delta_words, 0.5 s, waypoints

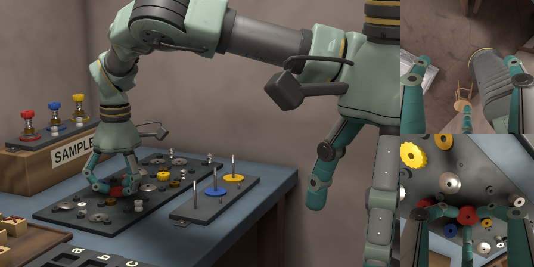R -172 448 1150, 0 100 0, -36 0 -93, 36, tips 0 -25 134, 22 13 133, -23 13 134. L 148 210 447, 0 100 0, -59 0 81, 142, tips 0 82 147, 71 -41 147, -71 -41 147. Base. Camera 468, -1 28 96, 100 2 0

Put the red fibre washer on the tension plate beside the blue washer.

R up 21 near 1 tipaway 0 close 15t500504496i492495495m508496495 L right 0 B500500500
